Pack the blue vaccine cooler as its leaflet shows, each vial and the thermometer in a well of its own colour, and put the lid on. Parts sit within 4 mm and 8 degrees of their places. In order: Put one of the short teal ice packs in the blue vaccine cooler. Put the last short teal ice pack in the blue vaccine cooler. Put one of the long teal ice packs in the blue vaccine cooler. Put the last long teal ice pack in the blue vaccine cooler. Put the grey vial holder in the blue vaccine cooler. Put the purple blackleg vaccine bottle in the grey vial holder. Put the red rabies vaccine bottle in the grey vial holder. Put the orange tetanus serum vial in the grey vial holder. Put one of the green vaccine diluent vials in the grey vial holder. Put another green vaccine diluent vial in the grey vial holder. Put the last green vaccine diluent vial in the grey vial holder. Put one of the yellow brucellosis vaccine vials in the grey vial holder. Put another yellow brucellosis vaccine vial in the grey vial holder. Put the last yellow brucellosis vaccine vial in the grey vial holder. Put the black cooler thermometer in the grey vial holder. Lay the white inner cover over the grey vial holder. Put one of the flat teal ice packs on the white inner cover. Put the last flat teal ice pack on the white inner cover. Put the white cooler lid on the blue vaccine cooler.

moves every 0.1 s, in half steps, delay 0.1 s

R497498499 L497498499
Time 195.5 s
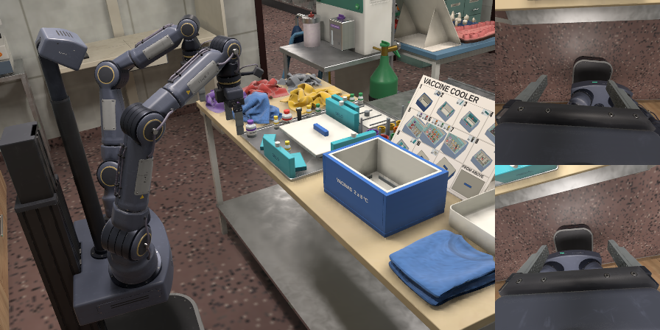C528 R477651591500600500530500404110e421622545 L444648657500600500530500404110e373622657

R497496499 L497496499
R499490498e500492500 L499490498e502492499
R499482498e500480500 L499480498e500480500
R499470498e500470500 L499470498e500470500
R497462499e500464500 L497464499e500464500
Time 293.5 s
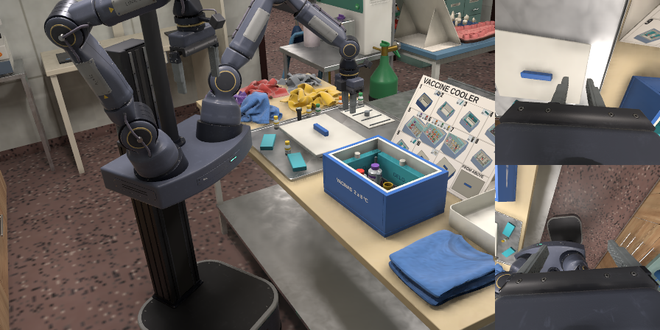C528 R463596534500600500441500419110e389557550 L576683680500600499545499411032e517572681

L506510611e505520540
L506510611e506524541
L505510612e507526539
L505510612e508530538
L506508611e509534540
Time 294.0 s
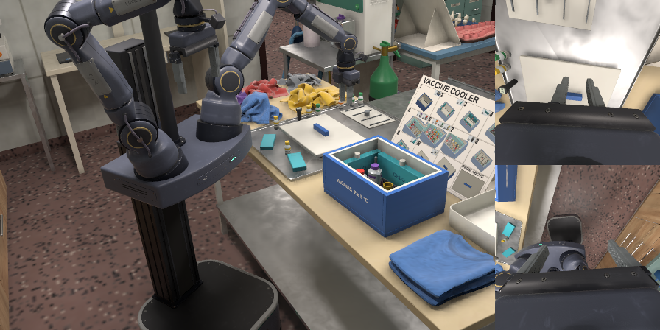C528 R463596534500600500441500419110e389557550 L578685706500600499545499411032e518579691

L505510612
L504510610
L506510609
L505510612
L506510609
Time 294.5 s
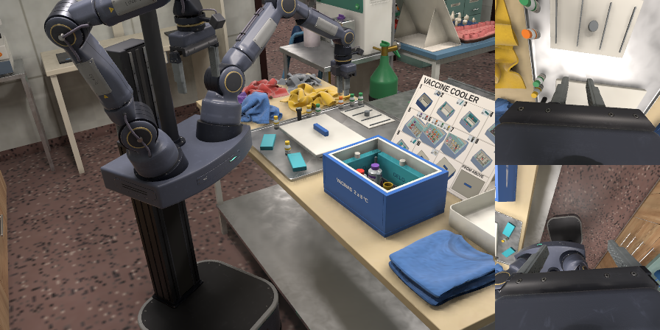C528 R463596534500600500441500419110e389557550 L580689739500600499545499411032e521591702

L505512614
L506516609
L504526597
L503538571
L501534541
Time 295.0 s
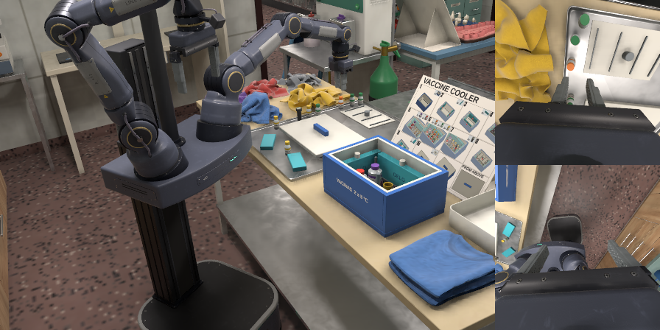C528 R463596534500600500441500419110e389557550 L582696762499600499545499411032e525614713

hold
L499500503
hold
hold
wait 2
L499496498
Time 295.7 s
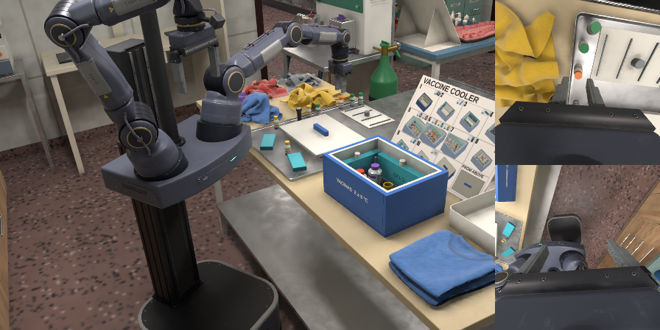C528 R463596534500600500441500419110e389557550 L582697764500600499545500411032e525618714

L501496497
hold
hold
hold
L498522501
L498546501
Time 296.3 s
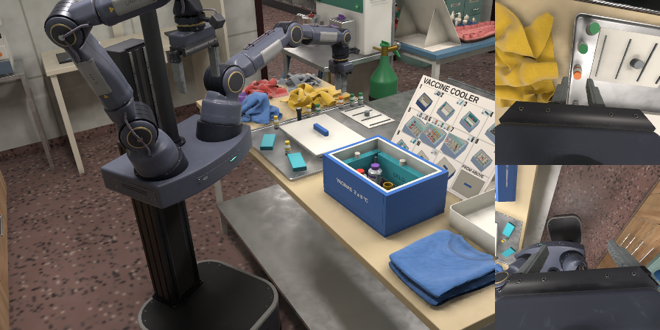C528 R463596534500600500441500419110e389557550 L582697763500600500545500411032e526619714

L497550499
L498534501
L497516499
L497504499
hold
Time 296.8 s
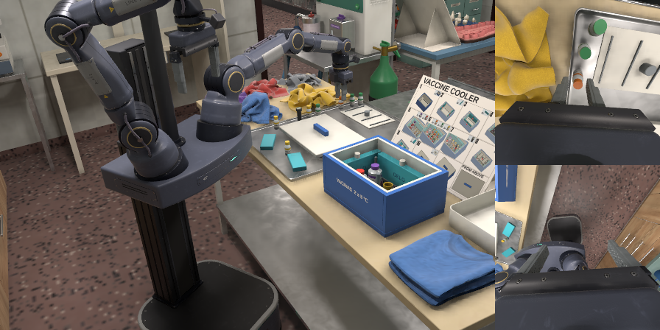C528 R463596534500600500441500419110e389557550 L582707764500600499545500411032e527624714

L497498499502500499468
hold
L497498499500500500500
hold
hold
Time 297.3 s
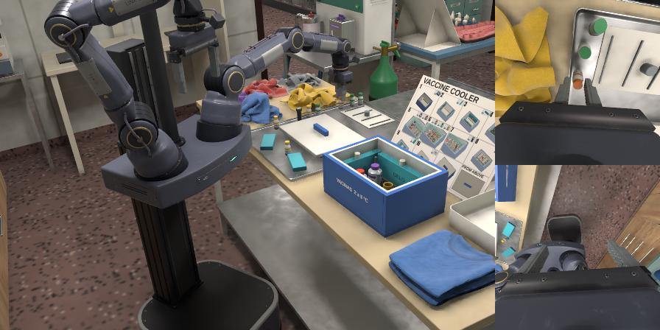C528 R463596534500600500441500419110e389557550 L582707764500600500545500411016e527624714

hold
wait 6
L497474499
L497446497
L498416486
L499404468
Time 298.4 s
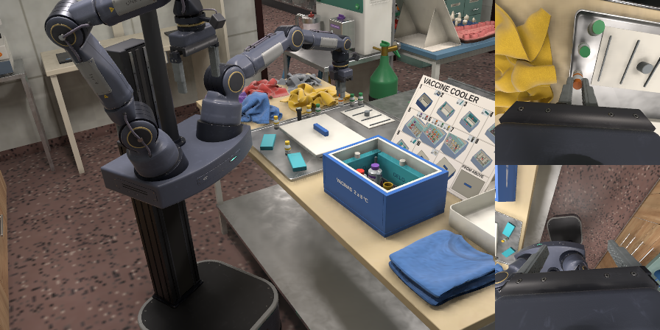C528 R463596534500600500441500419110e389557550 L582700763500600500545500411016e526616713

L500408441
L499426419
L499448406
L500462397e483424457
L501476390e484436459
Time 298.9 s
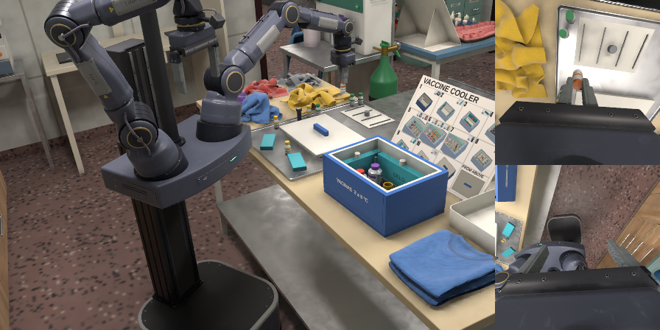C528 R463596534500600500441500419110e389557550 L583681742500600500545500411016e522592703

L501482385
L500486388
L501486390
L501486390
L500486388
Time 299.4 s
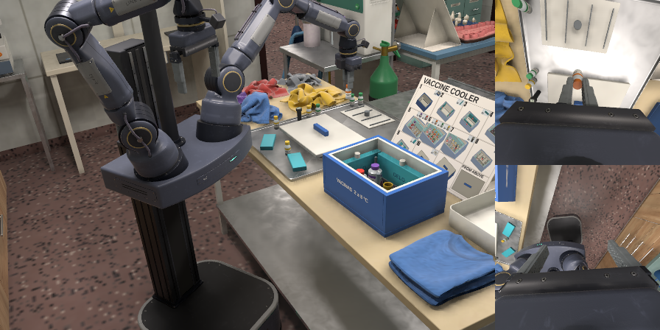C528 R463596534500600500441500419110e389557550 L583677713500600500545500411016e519579692

L500486388
L501486390
L500486388
L499486391
L498486389
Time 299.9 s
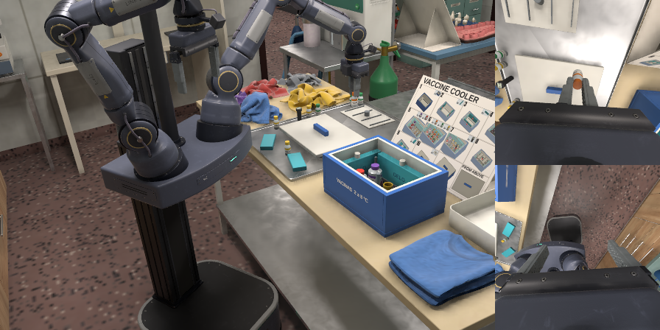C528 R463596534500600500441500419110e389557550 L584674684500600500545500411016e518573682

L500486388
L502486387
L500486388e511500471
L500486388e514502472
L500486388
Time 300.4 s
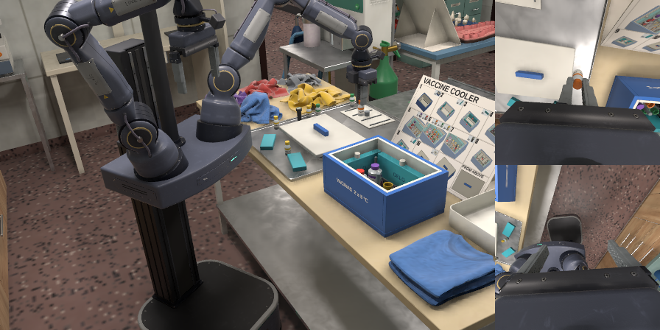C528 R463596534500600500441500419110e389557550 L584671658500600500545500411016e520572674

L502486387
L501488390
L501488390
L500486388
L500486388
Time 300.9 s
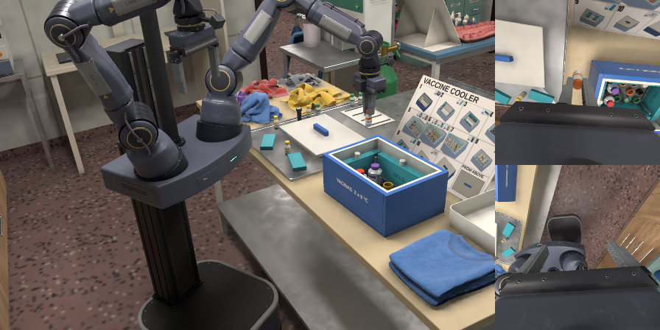C528 R463596534500600500441500419110e389557550 L585668628500600500545500411016e525574662

L501488390
L502488392
L501488390
L500488388
L500492388
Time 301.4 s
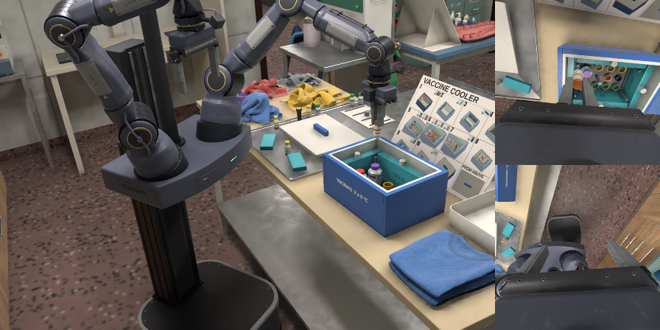C528 R463596534500600500441500419110e389557550 L585666599500600500545500411016e530580645

L502508392
L500526399
L501554414e521562435
L500576436
L500596467
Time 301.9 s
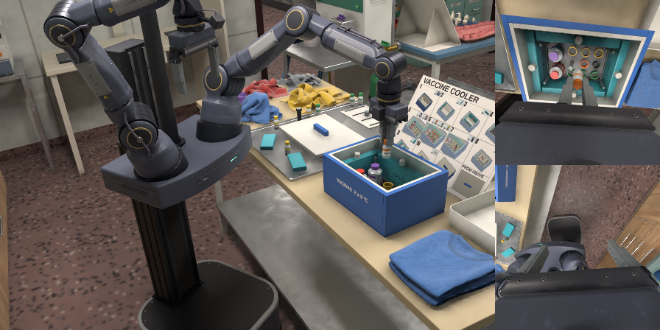C528 R463596534500600500441500419110e389557550 L586675572500600500545500411016e535594627

L498602486
L499586498
L499558503
L499532503
hold
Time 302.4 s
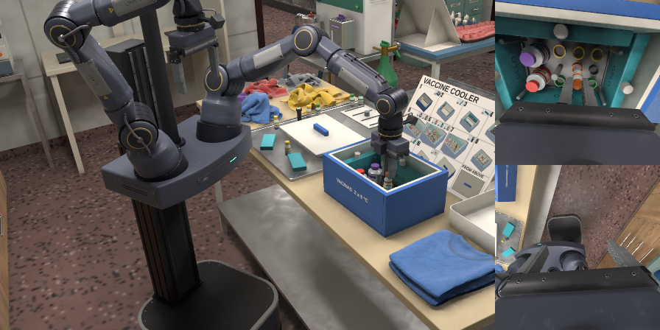C528 R463596534500600500441500419110e389557550 L586695570500600500545500411016e538603623

hold
hold
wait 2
L497498503
hold
hold
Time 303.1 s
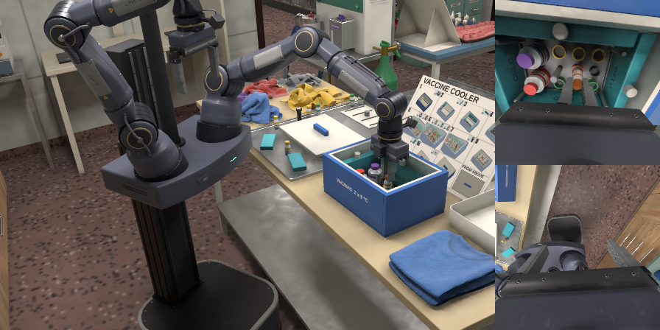C528 R463596534500600500441500419110e389557550 L586695570500600500545500411016e538603623

L499498503
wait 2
L498504501
L500510500
L501514502
L499512503
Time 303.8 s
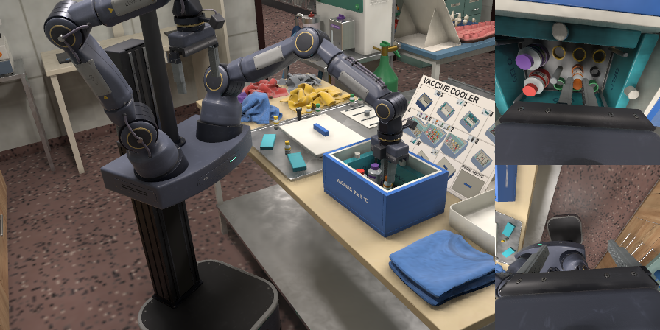C528 R463596534500600500441500419110e389557550 L586697570500600500545500411016e539604623

L496514502
L498518501
L498520501
L499518503
L499510503
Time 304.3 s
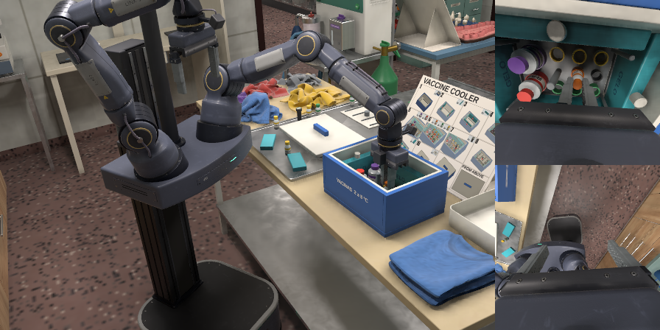C528 R463596534500600500441500419110e389557550 L586701570500600500545500411016e539606622

hold
hold
L498498501500500500514
L498498501500500500511
hold
hold
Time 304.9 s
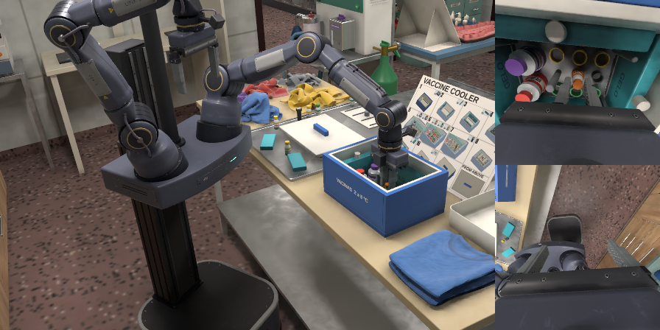C528 R463596534500600500441500419110e389557550 L586702570500600500545500411030e539607622

L498496501
L498482501
L498462501
L497436503
L498420510
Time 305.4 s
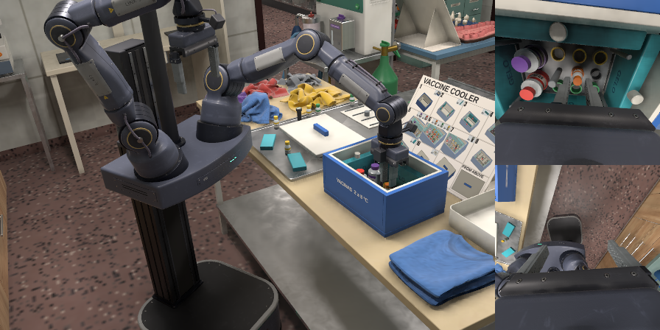C528 R463596534500600500441500419110e389557550 L586693571500600500545500411027e538603623

L500412529e489450534
L501414550501500497500e488444547
L503432580503500497500
L502458598503500497500
L504482610503498497500
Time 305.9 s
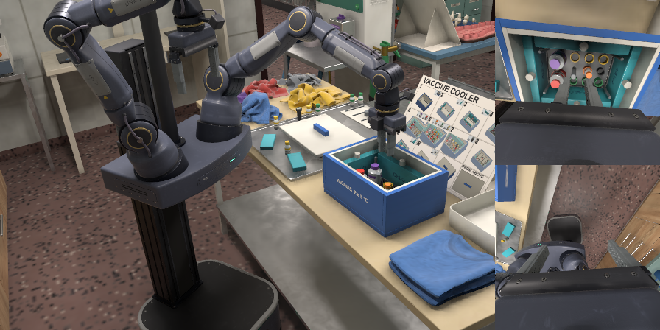C528 R463596534500600500441500419110e389557550 L587676586502600501545500411027e534587636

L505496612502500495500
L504504615502500495500
L503508613503500497500
L502508611505500496500
L505508612504500494500
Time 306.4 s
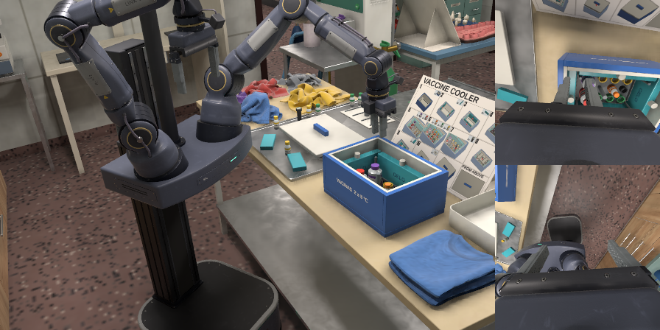C528 R463596534500600500441500419110e389557550 L588678615507600503545500411027e530579653

L505508612502500495500
L502508611503500497500e485490555
L503508613505500496500e484492553
L504508610504500494503
L503508613
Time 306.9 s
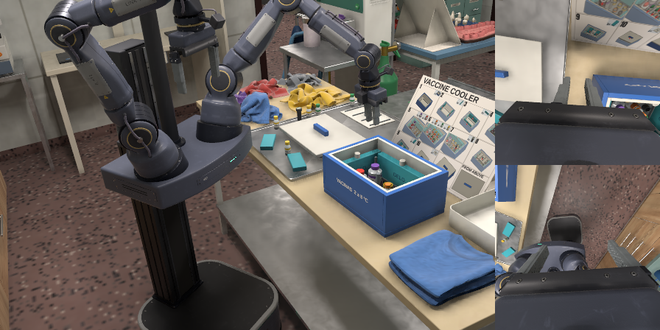C528 R463596534500600500441500419110e389557550 L590680647512599506545500411028e525576667

L502506611502500495500
L502508611502500495500
L504508615504500494500
L504508610
L505506612504498494500
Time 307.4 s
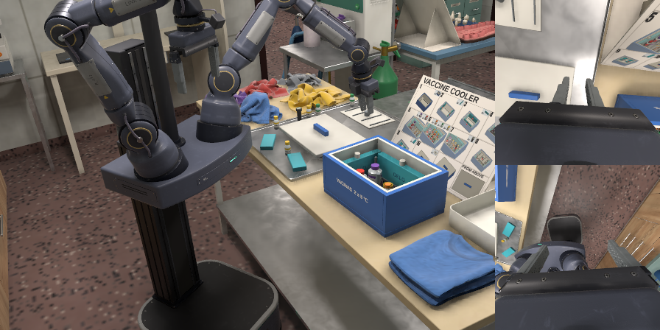C528 R463596534500600500441500419110e389557550 L591683673516598508545500411030e522575677

L503506613504498494500
L502506611504500494500
L502508611502500495500
L503508613502500495500
L504508615502500495500
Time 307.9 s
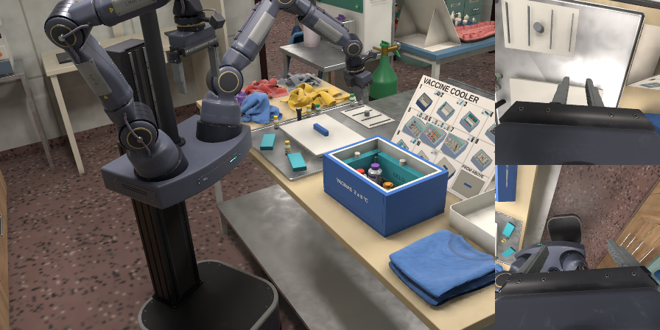C528 R463596534500600500441500419110e389557550 L593685706521597510545500411030e520579688

L502508611504500494500e496526550
L501508609504500494500
L503506613504500494500
L504506610502500495500
L502506611502500495500
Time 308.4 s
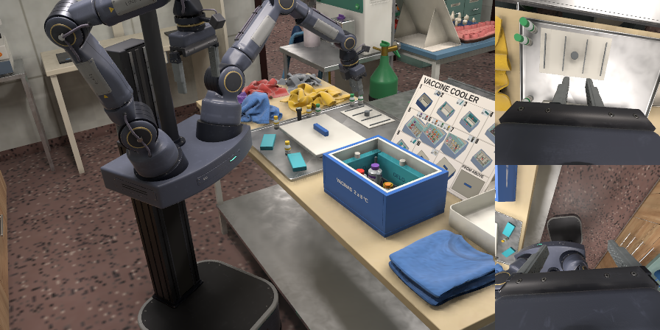C528 R463596534500600500441500419110e389557550 L594688735525596512545500411030e520587700

L501508609504500494500
L502510611504500494500
L502514607504500494500
L502520607504500494500
L502530582502500495500
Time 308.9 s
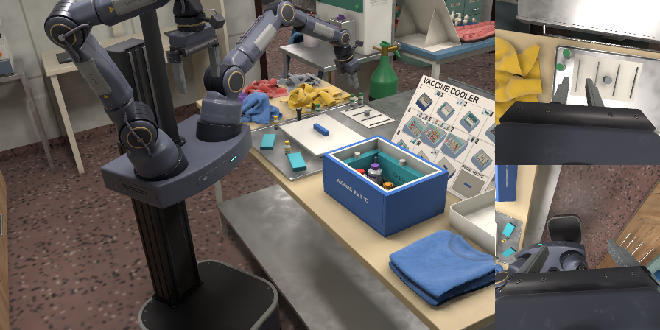C528 R463596534500600500441500419110e389557550 L596692763529594515545500411030e520602712

L500534559
L500522529
hold
hold
L497498499502500499500
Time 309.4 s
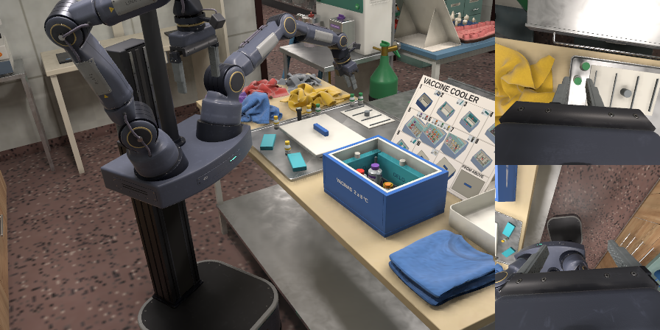C528 R463596534500600500441500419110e389557550 L596697769530594515545500411030e521611716

L497498499
hold
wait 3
L499498498
L500496496
hold
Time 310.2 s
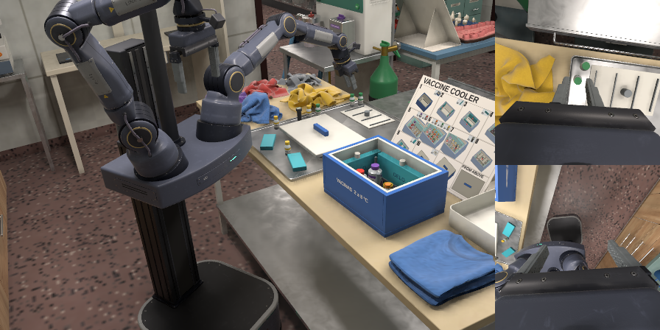C528 R463596534500600500441500419110e389557550 L596697769530594515545500411030e521611716

hold
hold
L498524501
L498546501
L497550499
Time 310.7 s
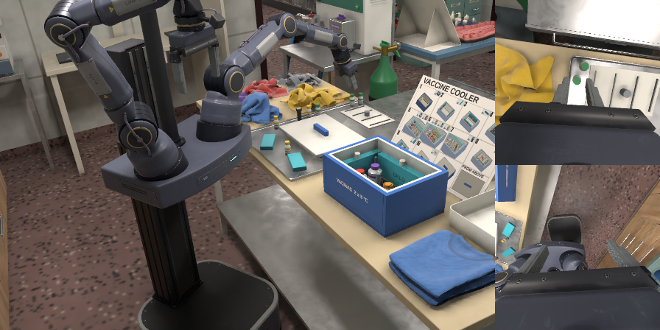C528 R463596534500600500441500419110e389557550 L596701769530594515545500411030e521614716

L500534500
L497518499
hold
hold
L497496499500500500471
